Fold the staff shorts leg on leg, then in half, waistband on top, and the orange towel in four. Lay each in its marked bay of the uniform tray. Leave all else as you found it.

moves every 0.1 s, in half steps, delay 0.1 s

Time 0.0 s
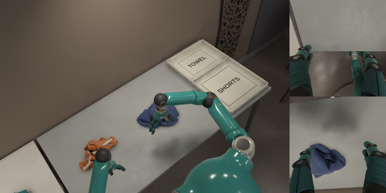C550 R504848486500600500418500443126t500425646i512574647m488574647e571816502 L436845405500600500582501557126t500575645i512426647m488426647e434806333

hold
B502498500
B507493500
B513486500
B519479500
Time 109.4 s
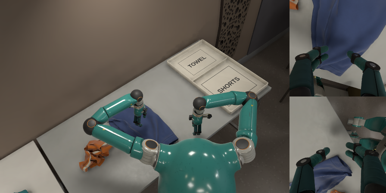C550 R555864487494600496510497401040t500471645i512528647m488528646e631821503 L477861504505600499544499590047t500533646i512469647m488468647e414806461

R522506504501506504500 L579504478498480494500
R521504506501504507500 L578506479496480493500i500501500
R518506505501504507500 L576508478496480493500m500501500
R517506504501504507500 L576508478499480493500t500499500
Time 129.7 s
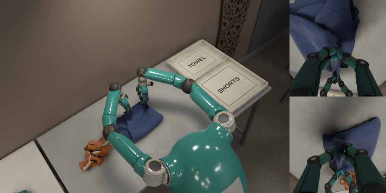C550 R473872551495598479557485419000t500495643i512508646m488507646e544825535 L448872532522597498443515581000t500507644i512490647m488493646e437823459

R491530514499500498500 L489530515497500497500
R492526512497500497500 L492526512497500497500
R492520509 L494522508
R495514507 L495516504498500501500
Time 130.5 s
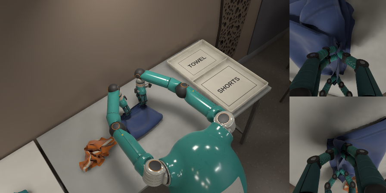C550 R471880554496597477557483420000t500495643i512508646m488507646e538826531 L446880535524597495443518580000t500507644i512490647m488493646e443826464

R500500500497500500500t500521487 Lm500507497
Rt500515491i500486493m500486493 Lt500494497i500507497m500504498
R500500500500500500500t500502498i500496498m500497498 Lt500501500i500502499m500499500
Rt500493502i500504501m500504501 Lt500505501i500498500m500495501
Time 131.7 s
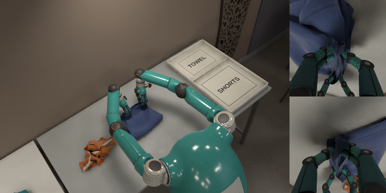C550 R471880554497597476557482420017t500482646i512516646m488516646e537826530 L446880535524597495443518580018t500519646i512484647m488484647e443826464

Rt500496500i500504500
hold
Rt500496500i500504500m500504500 Lt500503500i500496500m500496500
Rt500495500i500505500m500505500 Lt500504500i500495500m500495500
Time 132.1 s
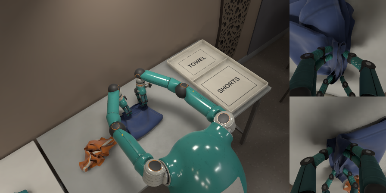C550 R471880554497597476557482420026t500478646i512521646m488521647e537826530 L446880535524597495443518580027t500522646i512479647m488479647e443826464

Rt500496500 Li500496500m500496500
hold
hold
hold
R495500507503500503500 L497500505504500502500
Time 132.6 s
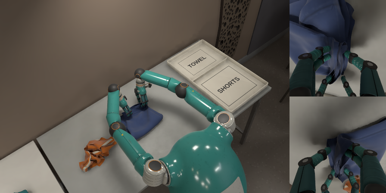C550 R471880554497597476557482420034t500474646i512525646m488525647e537826530 L446880535524597495443518580034t500526646i512475647m488475647e443826464

R491498514507500505500t500499500i500501500m500501500 L492498512507500505500t500501500i500499500m500499500
R486494518511502506500 L488496516511500506500
R485494519514502509500 L486492520512500508500
R484492522515500511500 L484492522514500509500
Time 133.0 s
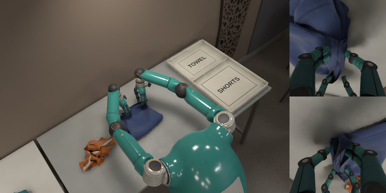C550 R469879557493598482557489419035t500473646i512525646m488526647e538826531 L444880538520598501443511581035t500527646i512474647m488475647e442825463

R486492523515500511500 L484490525515500511500
R486488523514500509500 L483490520515500511500
R487488522512500511500t500499500i500501500m500501500 L485486519514500509500t500501500i500499500m500499500
R492482518514500509500 L486482515512500508500
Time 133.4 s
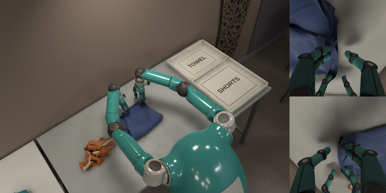C550 R465877562485599492558502418035t500473646i512526646m488526647e540825533 L440877543513599511442498582036t500527646i512474647m488474647e440824462

R498478513511500506500t500498500i500502500m500502500e520486514 L489476509511500506500t500502500i500498500m500498500
R502474506507500505500i500502500 L494474500507500505500
R506472500t500498500i500503500m500502500 L496472493503500503500t500502500i500498500m500498500
R509472495502500499500i500502500 L499472490m500498500
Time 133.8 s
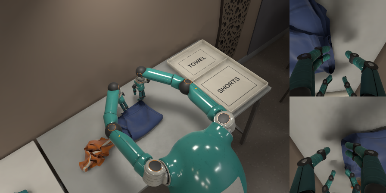C550 R465872564481598499557510419039t500471646i512527647m488527647e545822536 L438872544508598518443490581039t500529646i512472647m488473647e437821459

R510472494t500498500i500502500m500502500 L501474489498500501500t500502500i500498500m500498500
R512476489 L502476485
R514478488i500501500m500502500 L505476482t500502500i500498500m500498500
R514480488i500501500 L505480482m500499500
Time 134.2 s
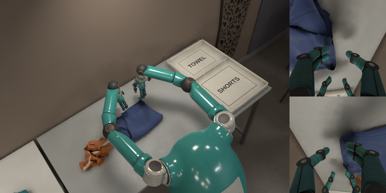C550 R467867563481598499557510419043t500469646i512529647m488529647e548820538 L439867541507598517443490581043t500530646i512471647m488471647e434818456

R512484489 L505484485
R508490491500500497500 L504490489
R506494495 L502492493
R503496497 L502496496
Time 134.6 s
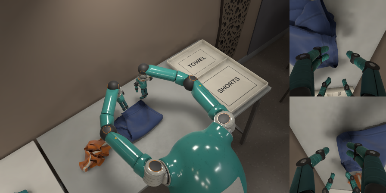C550 R469864561482598500557510419044t500469646i512530647m488530647e550819539 L440864538507598517443490581045t500531646i512470647m488470647e432817454

hold
hold
hold
R512496484t500498500i500502500m500502500 L505496482498500501500t500502500i500499500m500498500
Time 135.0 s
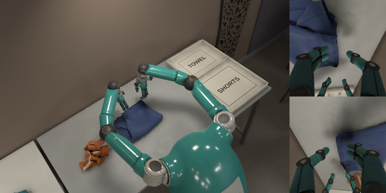C550 R470863560482598500557510419044t500469646i512530647m488530647e550819539 L440863538507598517443490581045t500531646i512470647m488470647e432817454

R525492468502500499500t500496500i500504500m500503500 L512492463497500503500t500504500i500496500m500496500
R538490453502500496500m500504500 L519490443495500504500
R545490445502500496500t500497500i500503500e546494518 L523490432495498504500t500503500m500496500
R546494441502500496500t500496500i500504500m500504500 L524492428495498504500t500503500i500496500m500496500
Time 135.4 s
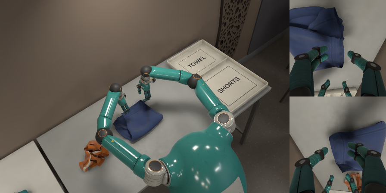C550 R477861551484599502557511419051t500466646i512533647m488533647e559819543 L443861527504599515442490581051t500535646i512466647m488467647e426816446

R546496438502500496500t500496500 L527494428495500504500t500504500i500496500m500496500
R546500438503500495500t500496500i500504500m500504500 L529498430495500504500t500504500i500496500m500496500
R545500439503500495500t500496500i500503500m500504500 L529500430495500504500t500504500i500497500m500497500
R544504438503500495500i500503500 L531504430497500505500i500497500
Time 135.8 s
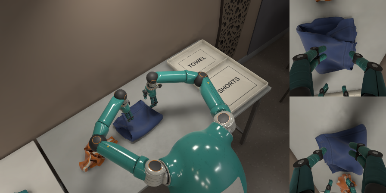C550 R487861538487599505557511419059t500461646i512537647m488537647e567819545 L449861511500599513442489581060t500539646i512463647m488462647e420814436

R544508438505500496500t500497500i500503500m500503500 L531508430498500507500t500502500m500497500
R545514439505500496500e517498504 L533512431500500506500i500498500m500498500
R542518442505502496500i500502500m500502500e514498504 L532516434498500504500t500502500i500498500m500498500
R534518448505502496500 L529518442497498505500
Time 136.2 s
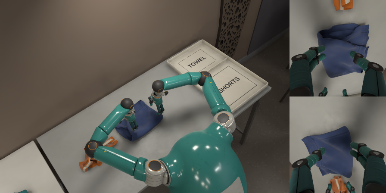C550 R497864525489599509557514419064t500459646i512540646m488540647e571819546 L456863496495599513443487581064t500541646i512460647m488460647e417814428

R530518458505500496500t500499500 L524518452498498504500m500499500
R523516469i500501500 L519514464500500503500m500499500
R517510477502500499500 L516510475498500501500e499496496
R508504488 L508504488e500490497
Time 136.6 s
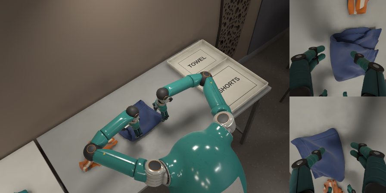C550 R502867517491599512557515419065t500458646i512540646m488540647e571820547 L460867488491599512443485581065t500542646i512460647m488460647e416814426

R502502496 Le502494499
hold
hold
L500502500
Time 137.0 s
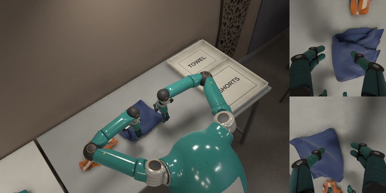C550 R502867517491599512557515419065t500458646i512541646m488540647e571820546 L461867488492599512443486581066t500542646i512460647m488459647e416813425

hold
R498502504500498500500t500501500i500499500m500499500 L503504503501500502500t500498500i500502500m500502500
R495510510503494500500 L505512509t500494500i500505500m500505500
R492522515506490500500t500502500i500498500m500498500 L508522512503502503500t500497500i500502500m500502500
R487530519506486500500t500508499i500494500m500494500 L510532515505502503500t500491498i500507499m500507499
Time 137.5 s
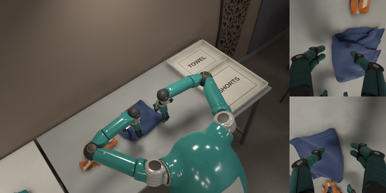C550 R501869518491599513560516421064t500459646i512540646m488540647e571821546 L461869489491599512443485581060t500539646i512462647m488462647e416815427

R489536518506484500500t500501500i500499500m500499500 L510538515505500503500t500498500i500501500m500501500
R491538514506486500500t500509498i500493499m500493499 L509540511504500502500t500495500i500504500m500504500
R495538510504490502500t500500501i500499500m500499500 L507538508504500502500t500503500i500499500m500499500
R495534507t500500501 L505534506t500502500
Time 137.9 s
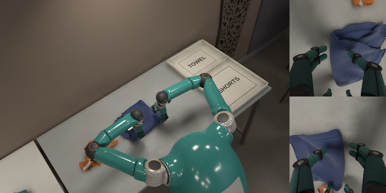C550 R499877522489598516568519429054t500465645i512536646m488535646e572825546 L463877492489598516444481580052t500534645i512465646m488465646e417820430

R498526504t500497501 L504526505m500499500
R498520501 L501520502i500499500
R500512500 L500512500
R500506500
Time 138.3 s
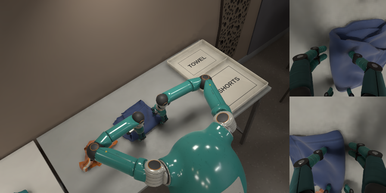C550 R499882522488598516568520430056t500463646i512536646m488536647e572828546 L464882492488598516444480580055t500537645i512464646m488464646e417823431

L500500500
hold
hold
L500502500
R500504500 L500506500
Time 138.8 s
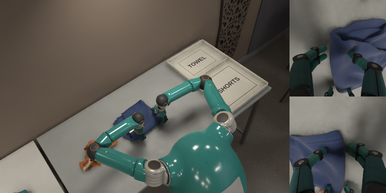C550 R499882522488598516568520430056t500463646i512536646m488536647e572828546 L464882492488598516444480580055t500537645i512464646m488464646e417823431

R500508500 L500510500
R500510500 L500510500
R500510500 L500508500
R500510500 L502508499
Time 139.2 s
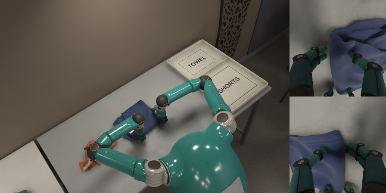C550 R499884522488598516568520430056t500463646i512536646m488536647e572829546 L464884492488598517444480580055t500537645i512464646m488464646e417824431

R500508500 L502510499
R500508500 L500510500t500501500
R500508500 L500510500
R500510500 L500510500
